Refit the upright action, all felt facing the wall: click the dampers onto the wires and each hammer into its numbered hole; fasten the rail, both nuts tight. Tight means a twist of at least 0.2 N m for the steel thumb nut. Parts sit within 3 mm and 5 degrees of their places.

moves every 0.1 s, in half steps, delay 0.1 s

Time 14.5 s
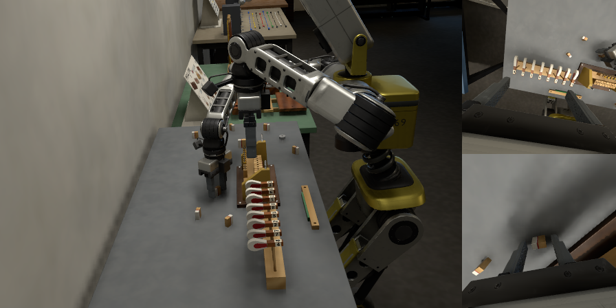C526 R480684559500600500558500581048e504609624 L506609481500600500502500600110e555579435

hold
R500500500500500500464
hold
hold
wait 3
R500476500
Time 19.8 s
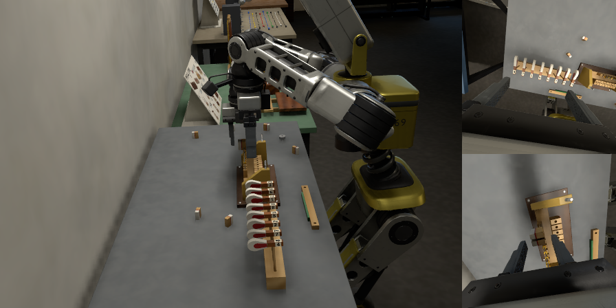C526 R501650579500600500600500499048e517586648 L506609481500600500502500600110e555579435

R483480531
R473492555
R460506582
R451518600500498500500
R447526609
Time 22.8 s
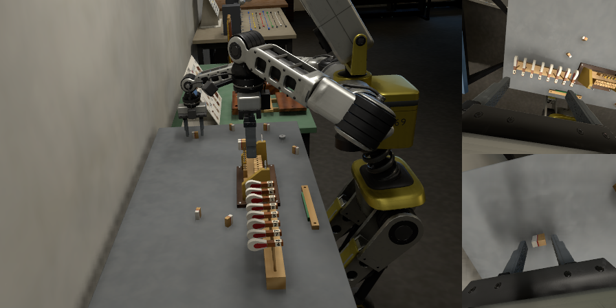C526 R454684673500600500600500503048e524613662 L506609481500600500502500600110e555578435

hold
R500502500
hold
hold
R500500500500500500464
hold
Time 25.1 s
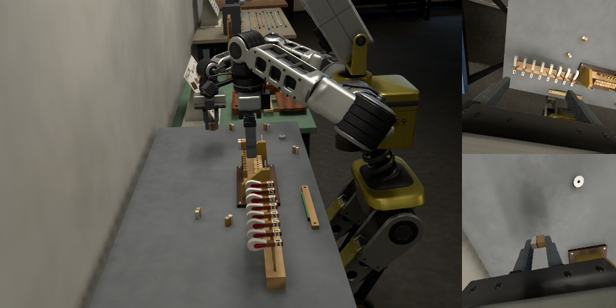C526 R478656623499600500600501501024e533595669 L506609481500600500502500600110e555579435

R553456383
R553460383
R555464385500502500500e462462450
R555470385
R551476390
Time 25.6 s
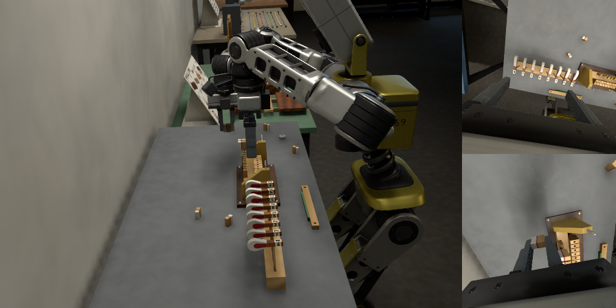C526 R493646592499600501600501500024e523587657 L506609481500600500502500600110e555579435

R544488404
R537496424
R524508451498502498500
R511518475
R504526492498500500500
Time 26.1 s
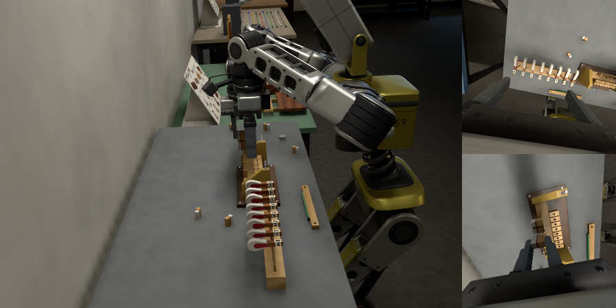C526 R501646574500600500600500499024e516584644 L506609481500600500502500600110e555579435

R500528498
R500520500
hold
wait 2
R498502500
R500504502
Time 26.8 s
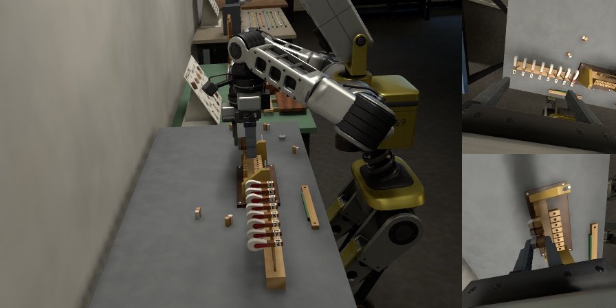C526 R501650574500600500600500499024e515586644 L506609481500600500502500600110e555579435

R500510502
R500514500
R500510500
hold
hold
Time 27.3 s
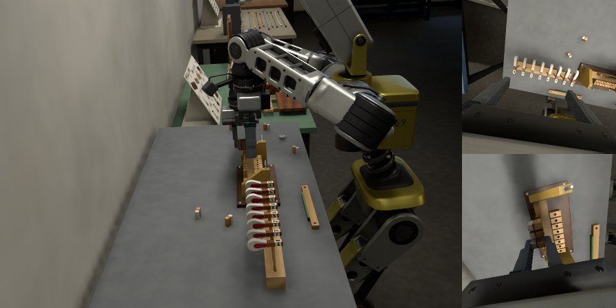C526 R501652574500600500600500499024e515587645 L506609481500600500501500600110e555579435

R500508500e500496496
R500516500
R500520500
R500520500
R500516500
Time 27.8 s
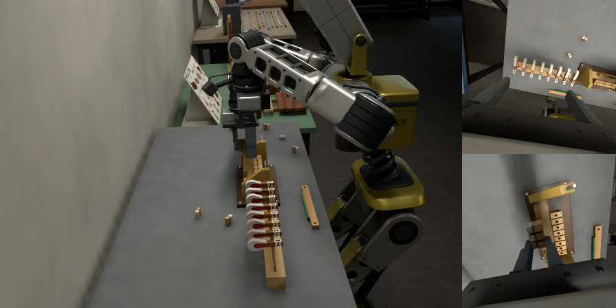C526 R501655574500600500600500499024e514587644 L506609481500600500502500600110e555578435

hold
R500508500
R500504500
R500502500
hold
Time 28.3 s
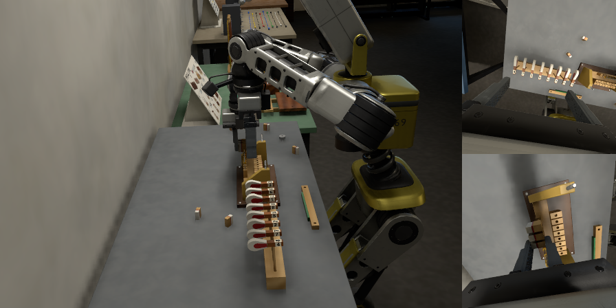C526 R501655574500600500600500499024e514587644 L506609481500600500501500600110e555579435

hold
R500502500500500500524
hold
hold
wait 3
R500484500
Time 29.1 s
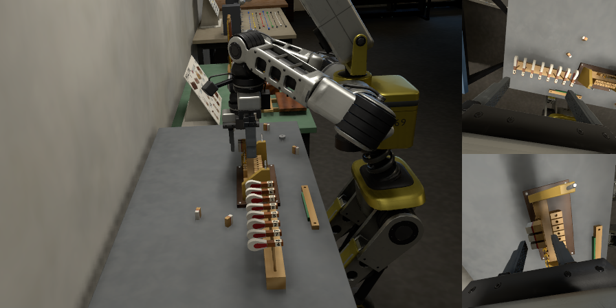C526 R501655574500600500600500499048e514588644 L506609481500600500502500600110e555579435

R500468500
R500462504500504500500
R503468512500512500500
R508478534500532500500
R515492559500554500500
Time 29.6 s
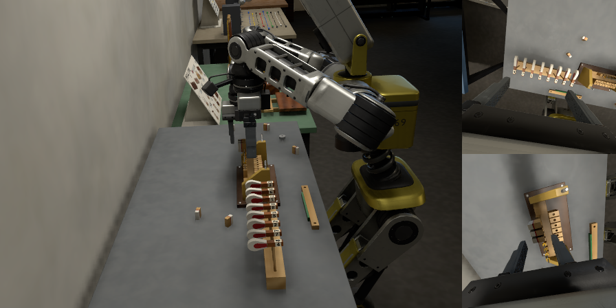C526 R502647576499600500600501492048e518584648 L506609481500600500502500600110e555579435

R520502589500580500500e558498575
R525510607500598498500e574506589
R527516615500606498500e586520592
R527522615502608500500e594532588
R527526617502608500500e602544577
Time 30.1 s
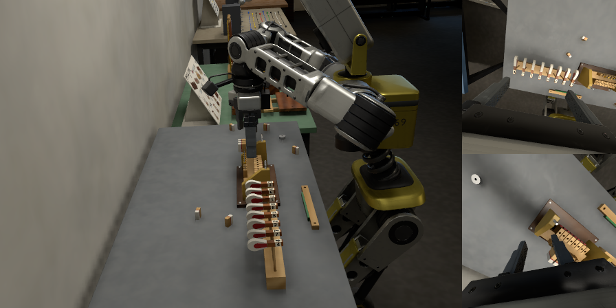C526 R508649602500600499561500420048e539588671 L506609481500600500502500600110e555579435

R527530617502608500500e609554569
R527534617500608500500
R527538617500608498500
R527538617502608498500
R528538619502608498500
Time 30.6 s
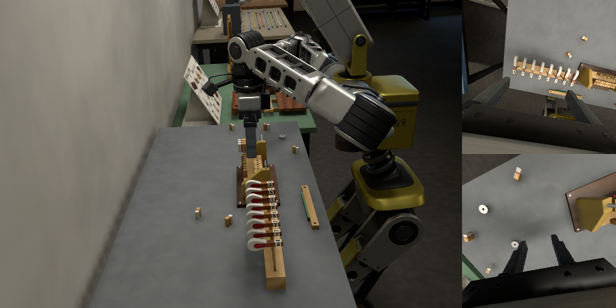C526 R515658634500600499464499407048e570606685 L506609481500600500502500600110e555579435

R528538619502608500500
R528538619502608500500e592556490
R528538619502608498500e579544486
R525538617502608498500e561534485
R525534611502600498500e547526486
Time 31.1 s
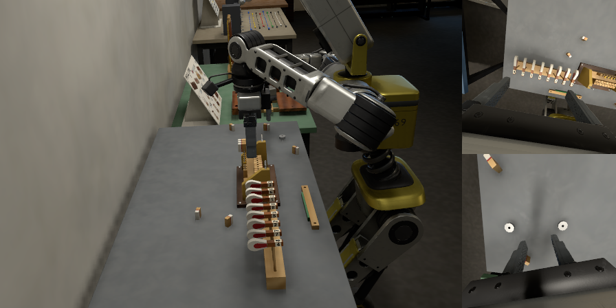C526 R523668665500600499402500482048e594620683 L506609481500600500501500600110e555579435

R523530599502588500500e535522486
R517524573502566500500
R510518546502540500500
R503510522502518500500
hold
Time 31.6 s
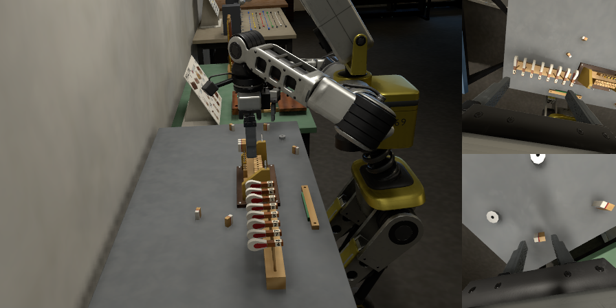C526 R528675685500600499410500543048e600623681 L506609481500600500502500600110e555578435

R500500502
hold
R500502500
R502514500502502498500
R502526500
R502534502
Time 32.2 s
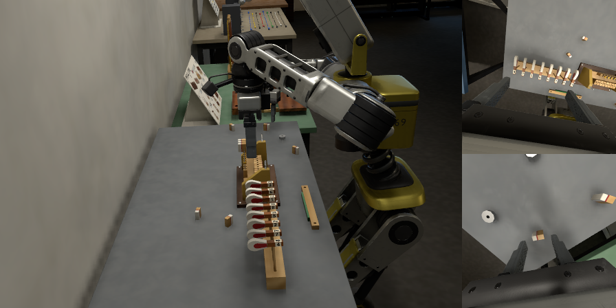C526 R528677685501600500410500544048e600622681 L506609481500600500501500600110e555579435

R500534502
R500526500e504508498
R500516500e502508498
R500508500
hold
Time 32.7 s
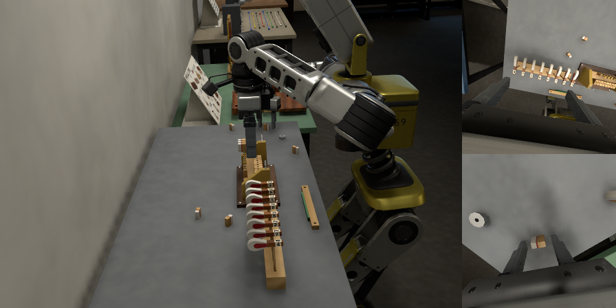C526 R528684685501600500410500544048e599623681 L506609481500600500502500600110e555578435

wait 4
R502500500
hold
hold
hold
R500498500500500500464
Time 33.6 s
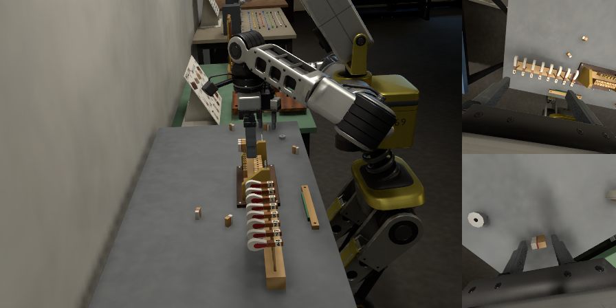C526 R528684685501600500410500544048e600623681 L506609481500600500501500600110e555578435

hold
R500500500
hold
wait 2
R500490500
R500478496500498500500
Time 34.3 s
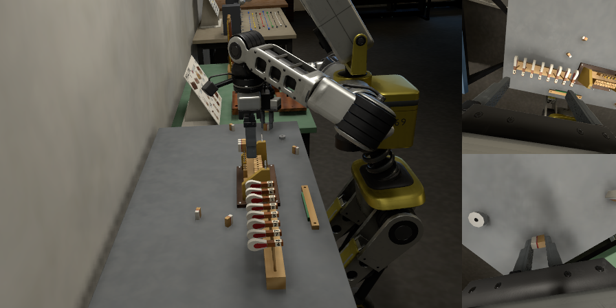C526 R528684685501600500410500544024e600623681 L506609481500600500502500600110e555578435

R495466482500484500500
R490458464500468500500
R485454435500442500500e484492507
R480454411500420500500e472486511
R473454393498404500500e451480514
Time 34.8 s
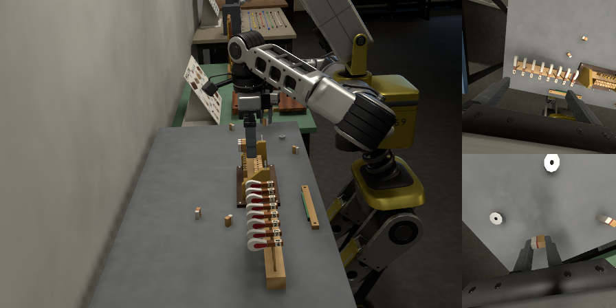C526 R526673675500600501401500513024e596621682 L506609481500600500501500600110e555579435

R473458385498398498500e435470517
R473458383498396500500
R473460383498394500500
R473460383498394500500
R472460381498396500500
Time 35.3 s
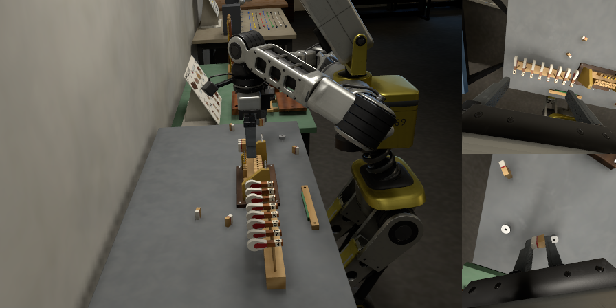C526 R518662644500600501434501425024e574608685 L506609481500600500501500600110e555578435

R470460381498396500500
R470460381498394500500e380420460
R470462381498394500500
R470462381498396500500
R470466381498396500500
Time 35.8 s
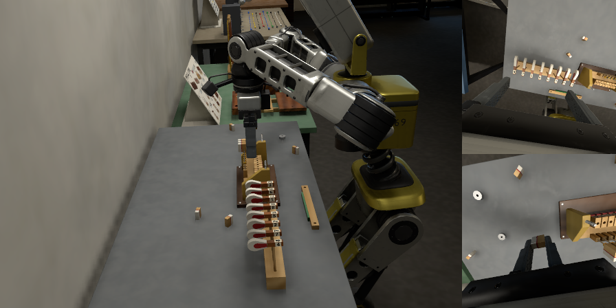C526 R511651612500600501527501404024e542589673 L506609481500600500502500600110e555578435

R470468381498394500500e404456408
R470474379498394500500e413466404
R471480383498398500500e423480403
R473488397498410500500
R480496417498428500500
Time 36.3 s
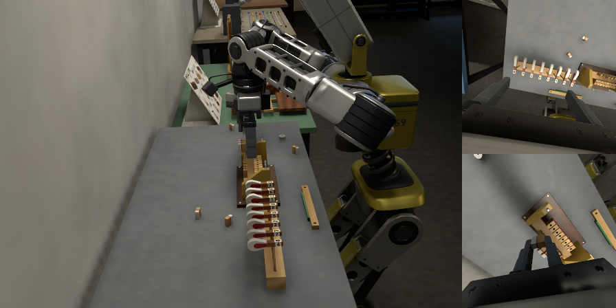C526 R504644581500600501595500468024e519581648 L506609481500600500501500600110e555578435

R485508447498454500500
R491518472498476500500
R495526488
R498528496498498500500
R500518500
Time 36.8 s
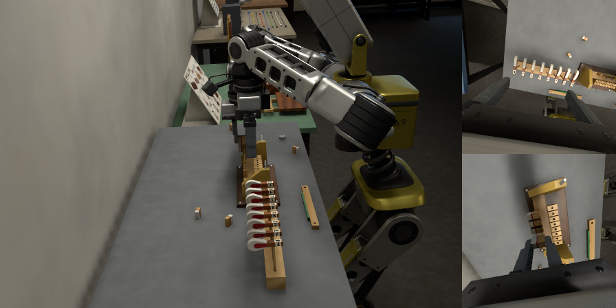C526 R501648570500600500600500499024e514585641 L506609481500600500502500600110e555579435

hold
hold
hold
R500502500
R500506500
R500512500
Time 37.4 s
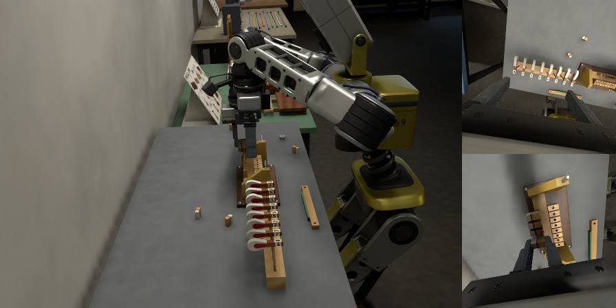C526 R501650570500600500600500499024e514585641 L506609481500600500502500600110e555579435

R500514500
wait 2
R500500500
hold
R500502500
R500508500
